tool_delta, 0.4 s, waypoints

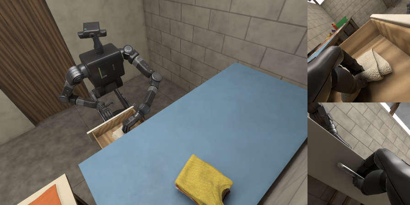R -424 1000 885, 53 47 -70, 29 -88 -37, 0, tips 15 42 123, 20 51 124, 4 49 124, -12 52 122, -29 56 110. L -307 1002 765, -36 90 -26, 73 44 52, 6, tips 16 -32 126, 22 -53 126, 4 -54 127, -12 -47 122, -27 -49 109. Base. Camera 1712, -6 69 72, 100 9 0

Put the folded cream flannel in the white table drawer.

R500500499500500501501t504524488i500489495m500497498r500496499l502496499 L501496492500500500494t501474491i498513495m500508496r500501500l500499500 B500500500
